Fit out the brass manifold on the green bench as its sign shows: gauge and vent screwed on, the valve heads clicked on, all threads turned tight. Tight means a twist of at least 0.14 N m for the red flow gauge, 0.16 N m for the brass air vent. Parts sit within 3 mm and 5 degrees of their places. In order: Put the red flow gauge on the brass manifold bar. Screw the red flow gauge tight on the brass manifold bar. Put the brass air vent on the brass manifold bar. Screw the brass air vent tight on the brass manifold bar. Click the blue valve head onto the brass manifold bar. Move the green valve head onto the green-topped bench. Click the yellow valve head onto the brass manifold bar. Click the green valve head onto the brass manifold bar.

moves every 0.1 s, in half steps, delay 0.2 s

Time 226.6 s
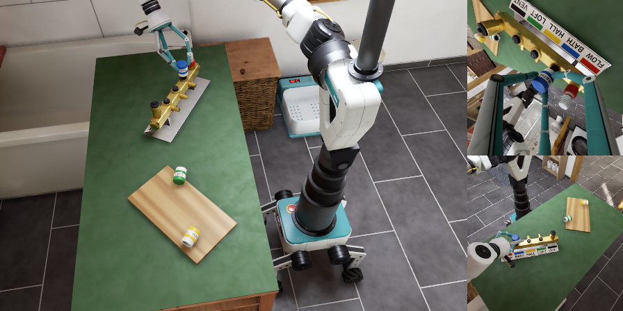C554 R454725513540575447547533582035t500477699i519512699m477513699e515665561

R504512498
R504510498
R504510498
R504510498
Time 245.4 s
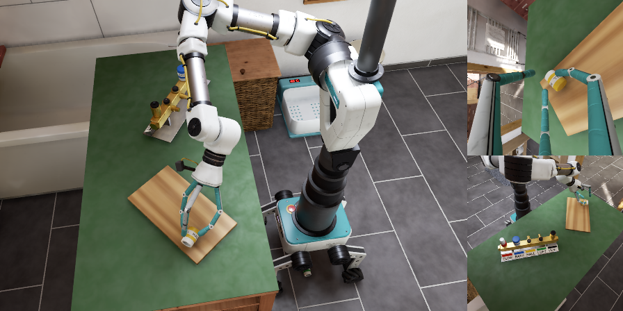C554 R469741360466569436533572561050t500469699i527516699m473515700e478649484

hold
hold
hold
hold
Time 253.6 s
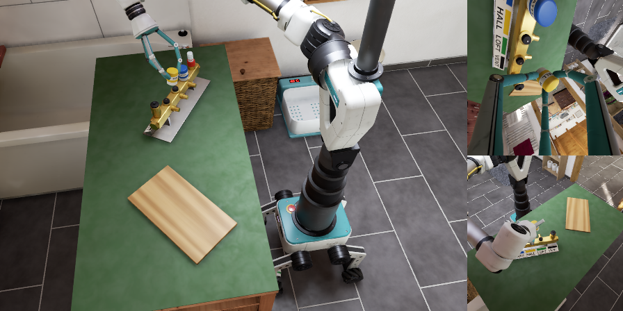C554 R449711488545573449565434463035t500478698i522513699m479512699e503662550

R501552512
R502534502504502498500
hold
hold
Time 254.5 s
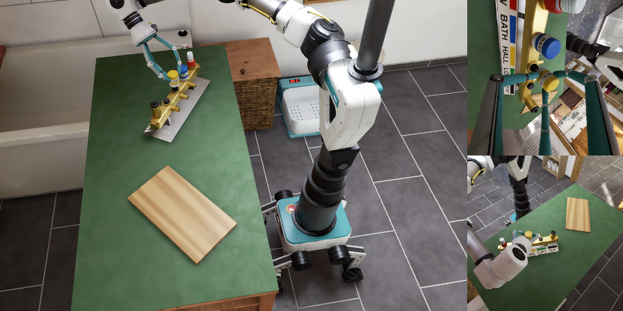C554 R447723497552571452551429451035t500478698i522513699m479512699e499666547

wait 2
R504498498
R504502498500500502500
R502508500
R502510500498500502500
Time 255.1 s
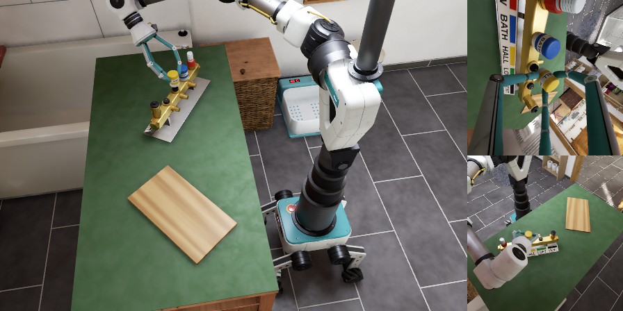C554 R447723497552571452552429451035t500478698i521514699m479513699e499666547

R502512500
R502510498
R504510498
R504510498t500513497m530490489
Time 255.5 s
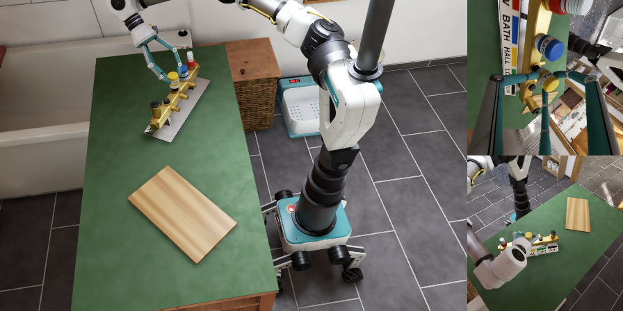C554 R447725497551571452552430452035t500478698i521514699m479513699e499667547

R504512498
R502512498
R502512498
R502510498
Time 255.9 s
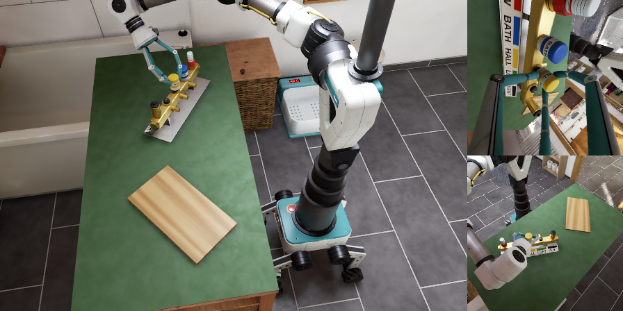C554 R447727497551571452552430452035t500478698i521514699m479513699e499667547

R504510498
R504514498
R504516498
R504520498
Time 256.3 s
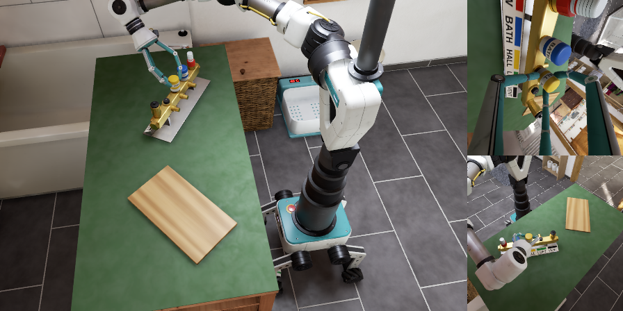C554 R447728497551571451552430452036t500480698i521516699m479514699e499668547

R506522497t500508498m531487489
R506524495
hold
hold
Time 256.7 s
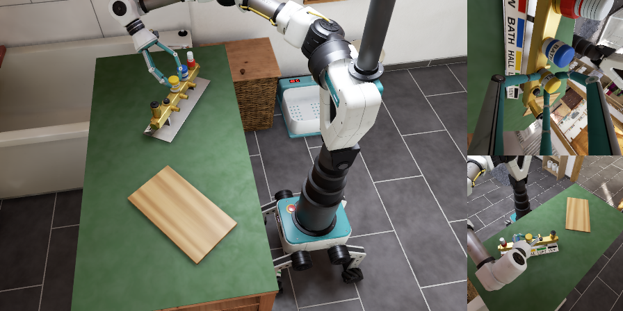C554 R447730498551571451552430452036t500482697i521518699m479517699e499669547

Rt500506499i472486490m529487490
R508510495t500503499i486493496m514494496
R508506495t500499500i500500501m500500501
R508504495i501500500m499500500
R508500495t500498500i501500500m499500500
R508488495t500497501i501501500m499500500
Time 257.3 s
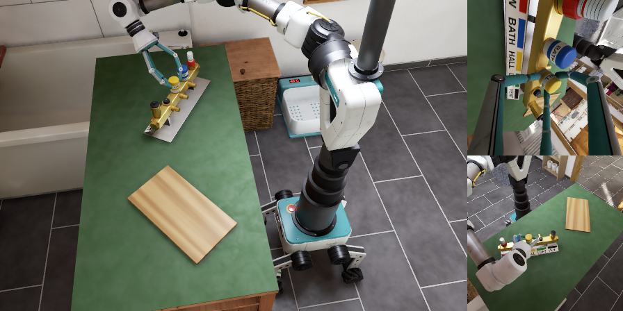C554 R447731498551571451552429452038t500482697i522519699m478518699e499670547

R508474495t500495501i502501500m498501500
R506452495502500502500t500495501i502502500m497502500
R504428496502500504500t500497500i501501500m498501500
R500406500507500507500i499500500m500501500
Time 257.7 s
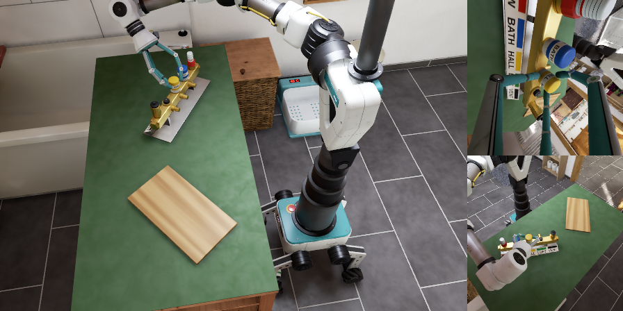C554 R447730497551571452552430452043t500478697i524519699m476518700e499669547

R496398504511500511500i498499500m501500500e506450495
R489400511516500516500t500497501i500498500m500499500e507438491
R485406516520500522500t500495501i501497500m499497500e507440491
R482422518525500524500t500495502i502497501m498497500
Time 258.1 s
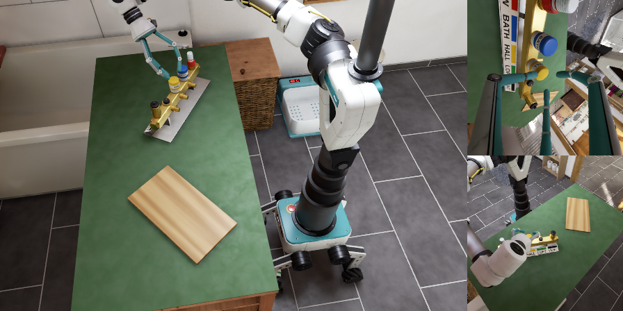C554 R446717498548574454555433450046t500475697i525520699m475519700e500663548

R482442518525500524500i502498500
R485468514520500520500t500498501
R491488509514500515500i501499500
hold
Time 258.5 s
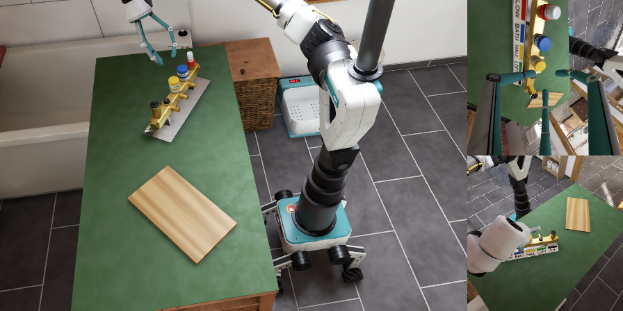C554 R443706501540584462561445443049t500470699i526517700m473517700e502653547

hold
hold
hold
B500501500
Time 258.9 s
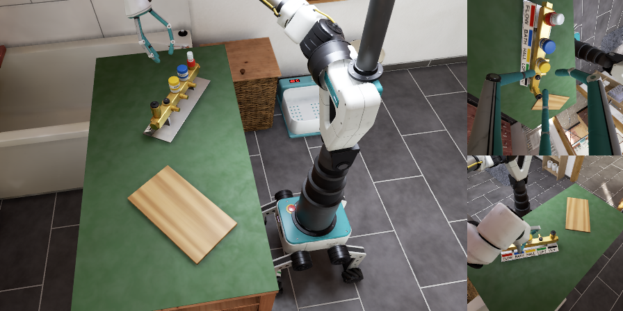C554 R440704503533589469565455439050t500469699i527516700m473516700e504651547

B500510500
B501525500
B502538500
B502541500
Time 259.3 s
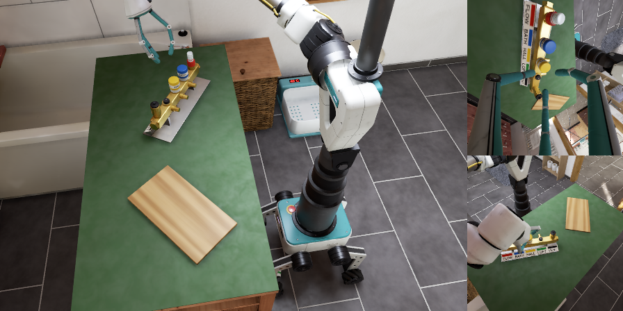C554 R441704502533589468565454439050t500469699i527516700m473516700e504651546

B501533500
B500516500
R502504518500500500500 B496503500
B487501500
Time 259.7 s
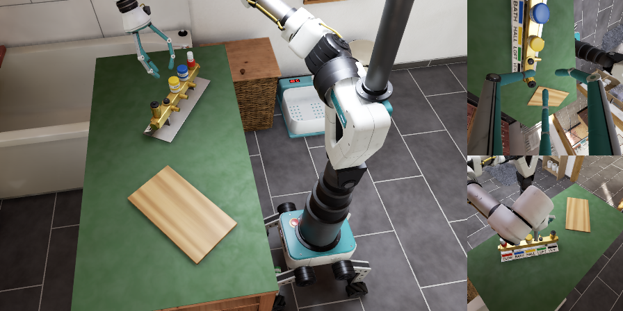C554 R443703482533590470566456439050t500469700i527516700m473516700e505650530

B475508500
R508494499 B465516500
B457522500
B450526500
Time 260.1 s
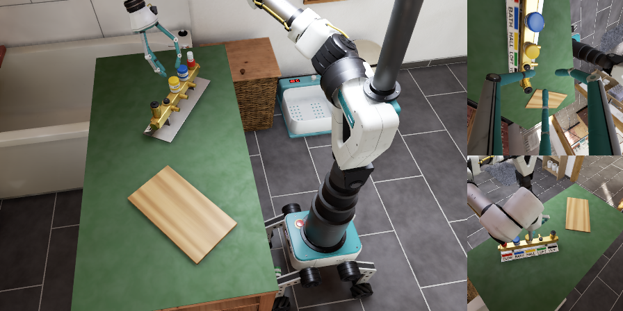C554 R449705487533589469565454439050t500469700i527516700m473516700e511651529

B444528500
B441528499
B441527499
B442526499
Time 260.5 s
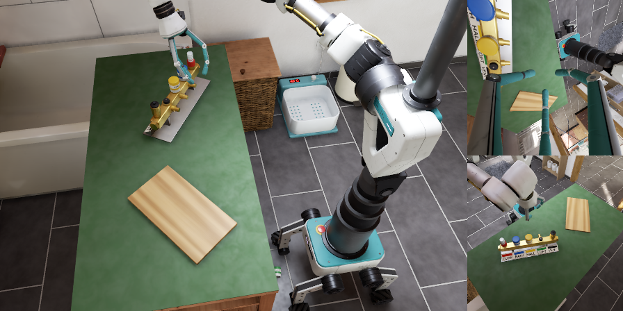C554 R474704475533590470566455439050t500469700i527516700m473516700e533650521

B444524499
B449522500
B457520500
B465517499
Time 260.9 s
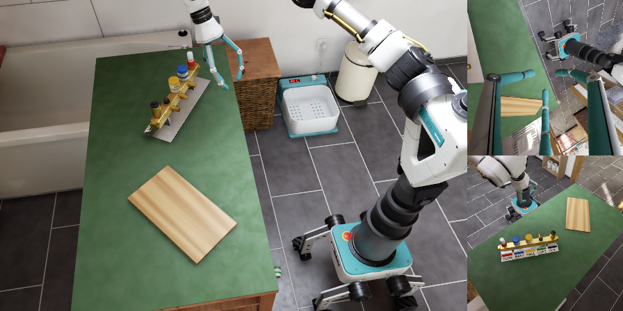C554 R500704469533590470565455439050t500469700i527516700m473516700e560651513

B474512499
B485507500
hold
hold
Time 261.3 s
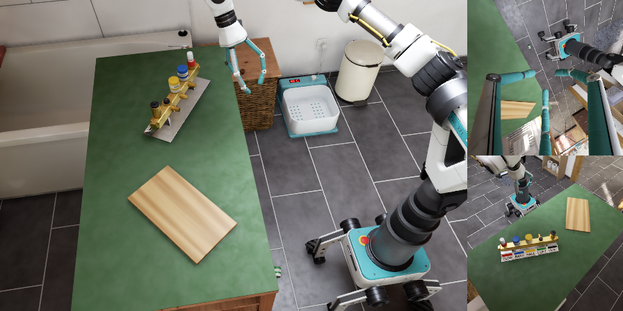C554 R514704464532590470565455439050t500469700i527516700m473516700e577651508

hold
hold
hold
hold
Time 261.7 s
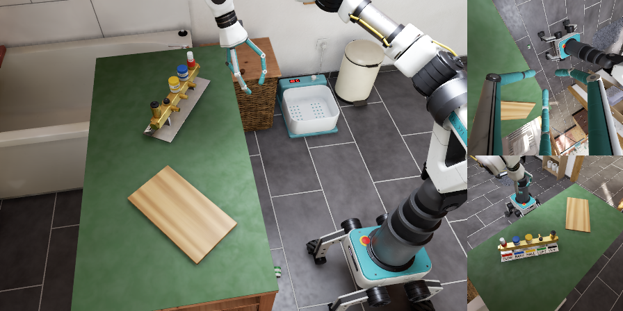C554 R515704465533589469565455439050t500469700i527516700m473516700e579651508

hold
hold
hold
R517498492500502500500t500499500m499500500
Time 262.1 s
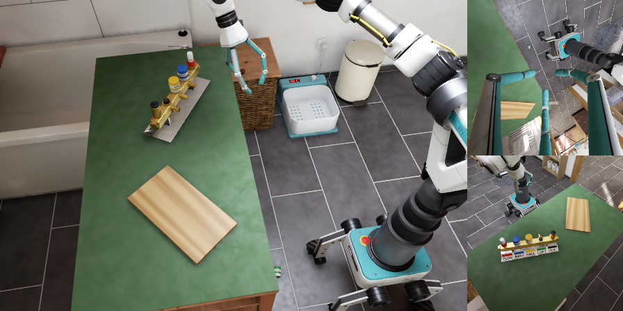C554 R515704464533589469565455439050t500469700i527516700m473516700e579651508

R533500486500506500500t500495500i504502500m496502500
R564506475500512498500
R589512462502520496500
R607526450502528496500
R615540444501534494500
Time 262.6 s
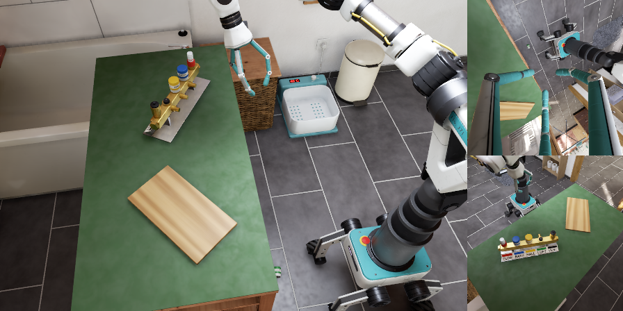C554 R520704463532589469563455437057t500465699i530517700m470518700e582651512

R614554440499540492500
R608566438499542490500e572546557
R600578439499542490500
R594586440499542488500
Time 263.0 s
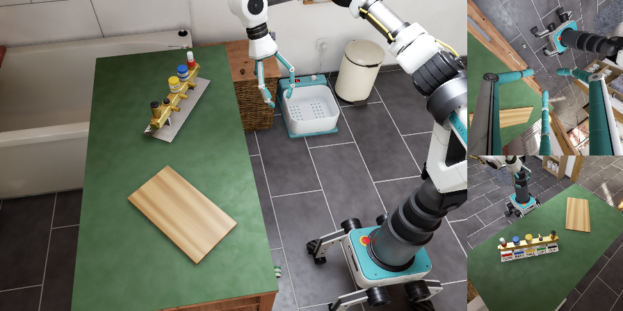C554 R535709455529589465552455428059t500464699i531518700m469518700e594657523

R586594443499542488500
R579602447497542488500
R569612452497540488500
R564618455497540488500
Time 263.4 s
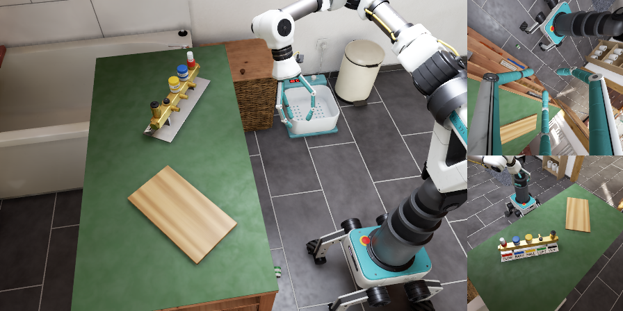C554 R551723445525588459531452418059t500464699i531518700m469518700e604665530

R554624460497536488500e534554515
R549630465497534488500
R539634472497530488500
R530632479497526490500
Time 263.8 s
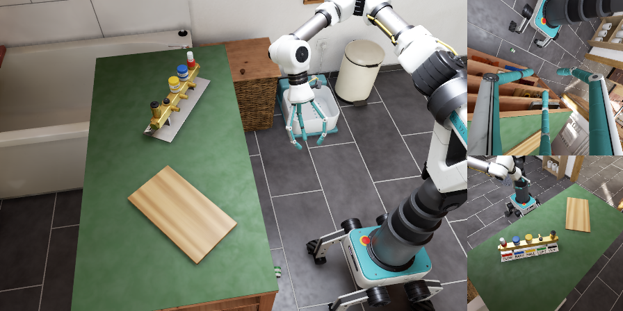C554 R563744436520585452505450414059t500464699i531518700m469518700e611673534

R521620486499522492500
R513604491500516496500e493534495
R510576495500512498500e496528496
R508552497
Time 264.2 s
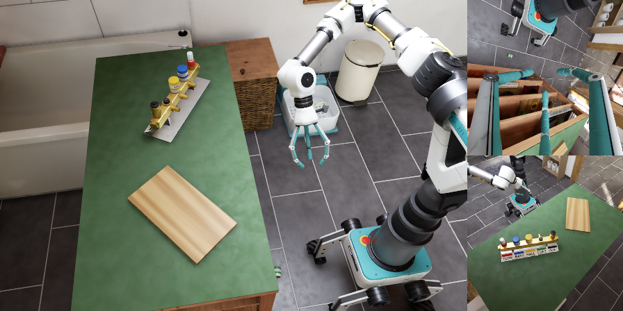C554 R567764432518583448489449415059t500464699i531518700m469518700e611679534

R504530498500504500500
hold
hold
hold
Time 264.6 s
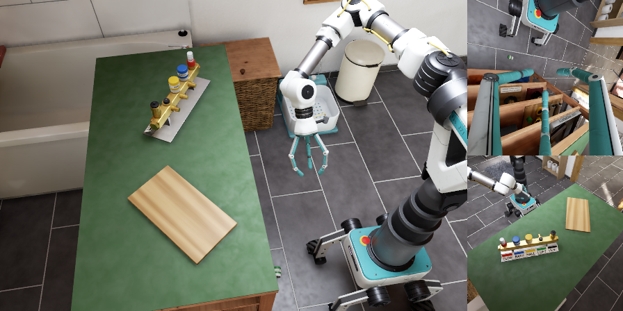C554 R569777431516583446483449416059t500464699i531518700m469518700e610682534

hold
R504500498
R504506498e506514503
R504516498e508530503
R502528500e509544505
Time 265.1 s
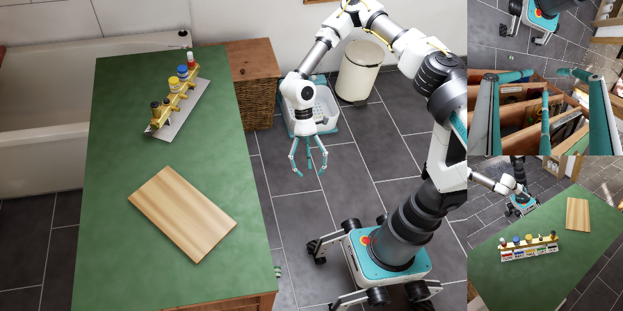C554 R568778431515583446483449416059t500464699i531518700m469518700e609682533

R502538500500500498500e507554505
R502548498e502562504
R502558498e502568504
R502566498e500570504
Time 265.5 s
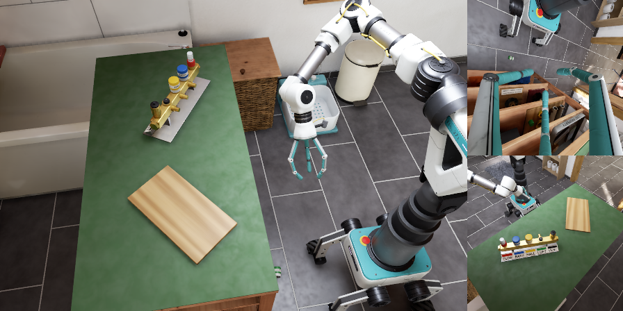C554 R569783431516583446482449416059t500464699i531518700m469518700e610688534

R504570500e500570504
R502568498e498568504
R502562498e498564504
R502556498500500500500e498560504
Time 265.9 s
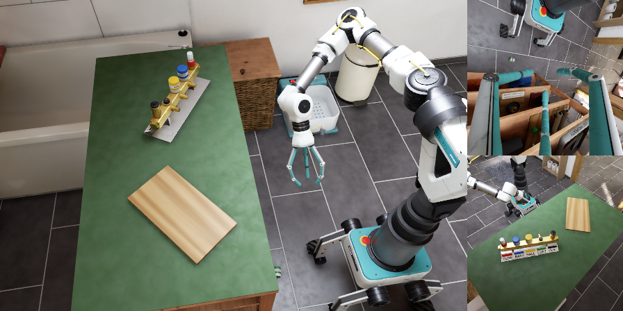C554 R569793431516583446482449416059t500464699i531518700m469518700e609700534

R502558500e498560504
R502558500e496558502
R502556498e496556502
R504554498e494554503
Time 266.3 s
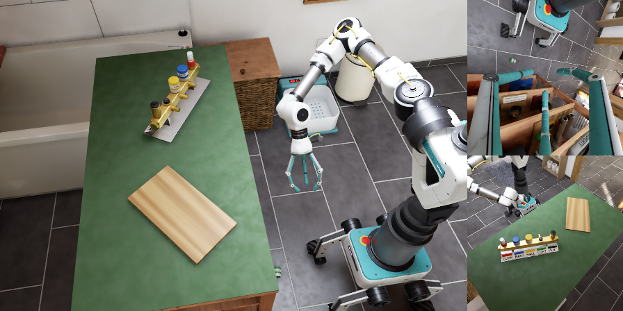C554 R569803431516583446482449416059t500464699i531518700m469518700e609710535

R504556498500500500500e494552503
R502558500e492552503
R502558498e492552503
R502556500e492550503
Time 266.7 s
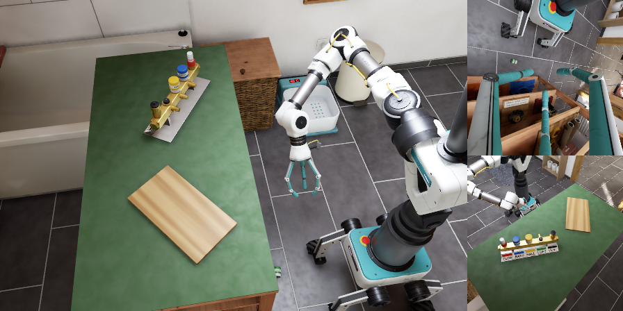C554 R569815431517583446482449416059t500464699i531518700m469518700e608719535

R502554498e492548501
R502552498e490546501
R502550498e490542501
R502546498e492538501
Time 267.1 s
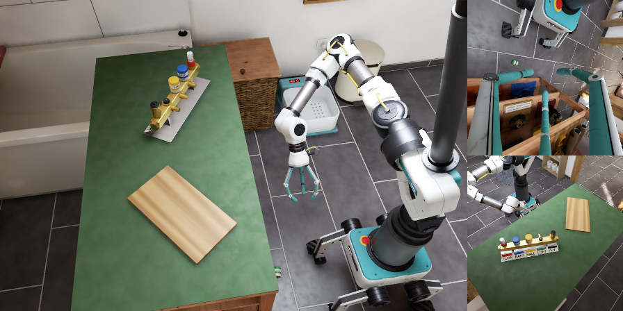C554 R569824431517583446482449416059t500464699i531518700m469518700e606728536

R502544500e488534501
R502542500e490530501
R504546498e486532499
R502550498e486534497
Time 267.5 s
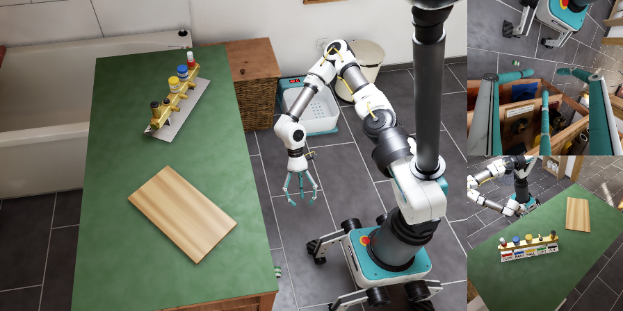C554 R569832431517583446482449416059t500464699i531518700m469518700e605734536

R500550498e486532499
R500542498e486526499
R502528498e490516499
R502518500
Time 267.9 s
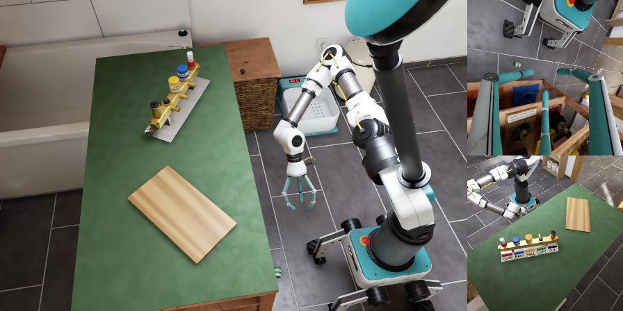C554 R569840431517583446482449416059t500464699i531518700m469518700e603740535

Re496506498
R502510498e494506499
R502516498500500502500e492506497
R500520496e487506495
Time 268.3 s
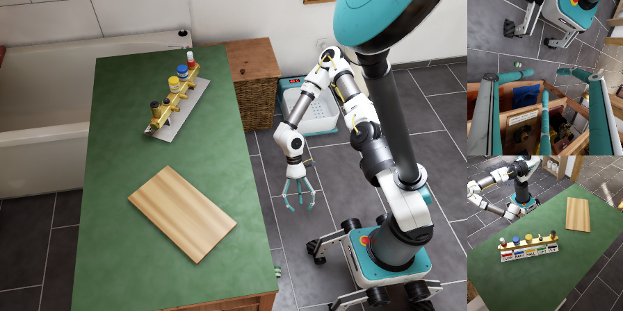C554 R569844432517583446482449416059t500464699i531518700m469518700e602741535

R500514498e487500495
R500506498e490498497
hold
hold
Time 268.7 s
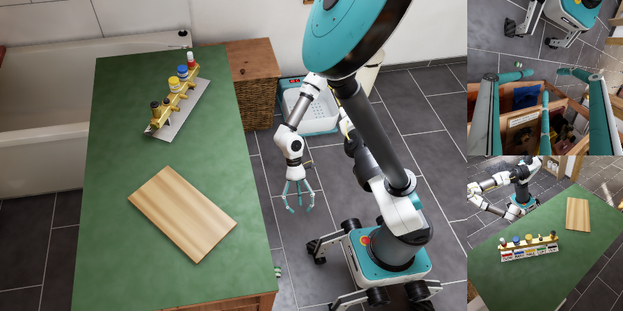C554 R569847431516583446482449416059t500464699i531518700m469518700e600742535

hold
hold
R502502498
R502514498500502500500
R502532498500504500500
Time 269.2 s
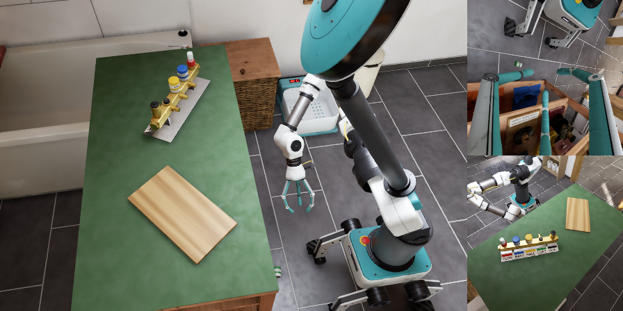C554 R568847431516583446482449416059t500464699i531518700m469518700e600741535

R499568494500510496500
R495600488497516494500
R492628481497524490500
R487640475497528488500
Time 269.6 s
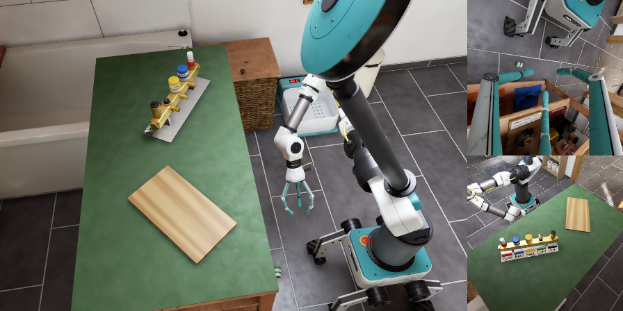C554 R568852431515583446480449417059t500464699i531518700m469518700e598745535

R483646468497532486500
R480646462497534486500
R477644458496536484500
R477642454496538482500
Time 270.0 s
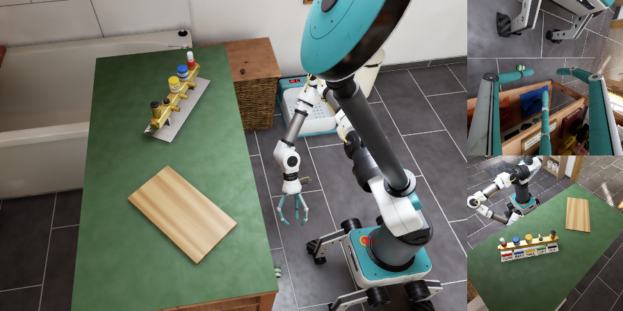C554 R566874427512580441465448422059t500464699i531518700m469518700e593764533

R475640452494538483500e489628451
R473640453494538483500
R473640453494538483500
R473640455494538483500
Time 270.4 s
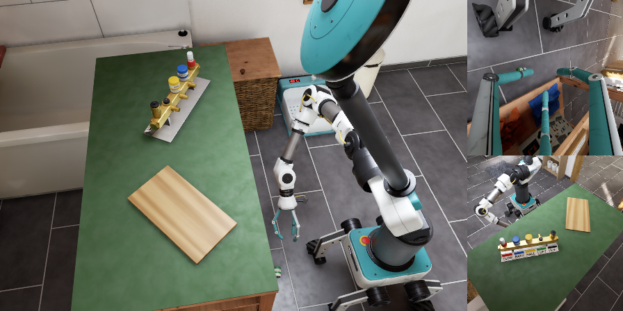C554 R561898420508577437444451433059t500464699i531518700m469518700e590786526

R477642456492536481500
R478644460492534481500
R482644466492532483500
R485642471494528485500
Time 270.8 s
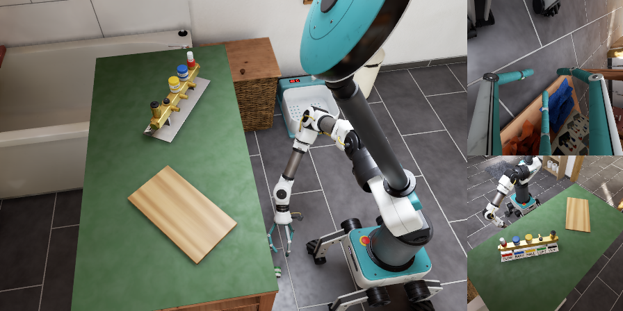C554 R557919413503574433429455447059t500464699i531518700m469518700e592807515

R490628479497524488500
R493610487497518490500
R497580494499512494500
R500554498500508496500
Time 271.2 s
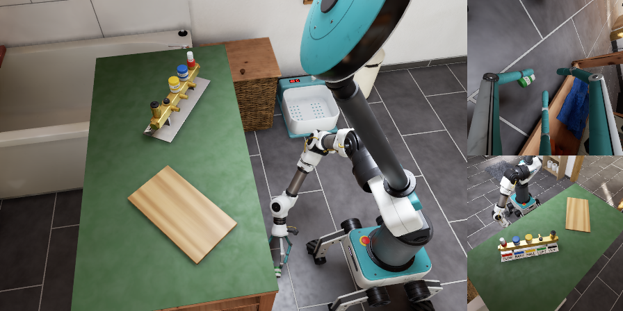C554 R553945406499570428415461464059t500464699i531518700m469518700e598826498

R500528498
hold
hold
hold
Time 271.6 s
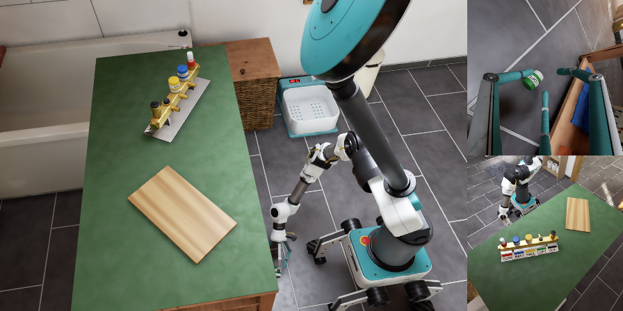C554 R552956406497569427412464469059t500464699i531518700m469518700e600834487

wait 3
R500498502
R498498502
hold
hold
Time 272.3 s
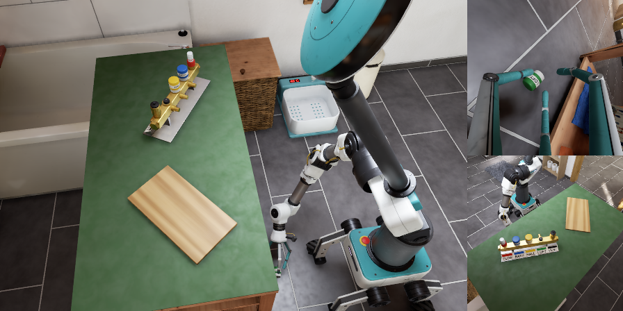C554 R552957405497569428412464469059t500464699i531518700m469518700e600834487

hold
R502506500
R502516500502500500500
R504528500
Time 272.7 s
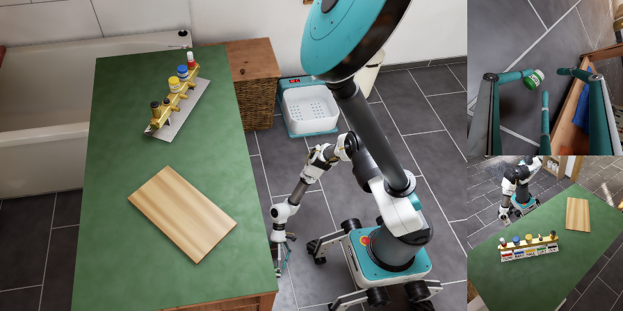C554 R552957406497569428412464469059t500464699i531518700m469518700e599834487

R502538500
R502542502
R502540500
R502530500
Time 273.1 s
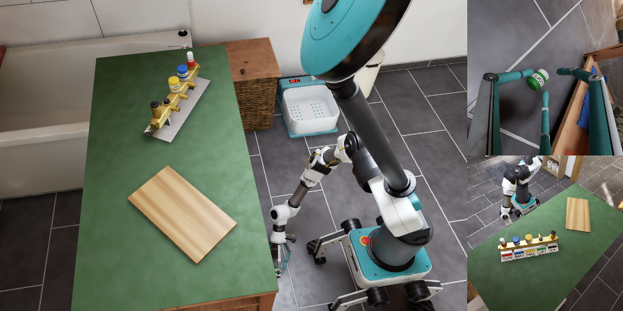C554 R552962406497569428412464469059t500464699i531518700m469518700e599836482

R500520500
hold
R500504500
hold
